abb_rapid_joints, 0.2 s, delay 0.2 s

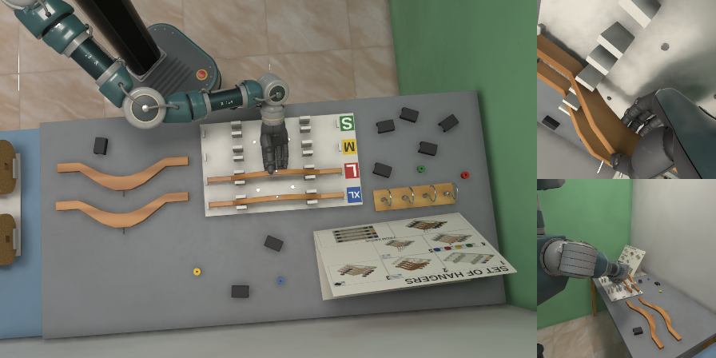R joints 64 6 -89 62 19 -92 -73, 672 -81 867, 71 -71 -3, -4 0 -100, 35, tips 15 22 124, 21 72 125, 5 71 125, -13 72 122, -27 69 109. Torso joints 710. Base. Camera 797 -224 2119, -9 10 -99, 76 65 -1
MoveAbsJ [64.1,6.4,-89.4,61.6,18.6,-92.2,-72.5], vmax, fine, tool0;
g_MoveTo 34.9;
Set_thumb [14.9,22.0,124.0];
Set_index [21.2,72.3,125.2];
Set_middle [4.6,71.5,124.8];
Set_ring [-12.9,72.4,121.7];
Set_little [-27.4,68.8,109.3];
Set_torso [710.4];
Set_base [0.0,0.0,0.0];

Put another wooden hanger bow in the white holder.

MoveAbsJ [63.1,6.9,-89.5,61.9,17.5,-90.8,-70.7], vmax, fine, tool0;
g_MoveTo 20.0;
Set_thumb [18.0,61.1,108.0];
Set_index [20.4,48.6,117.8];
Set_middle [4.4,59.5,121.4];
Set_ring [-11.9,64.7,119.9];
Set_little [-27.0,68.6,109.3];
Set_base [-0.1,0.0,0.0];
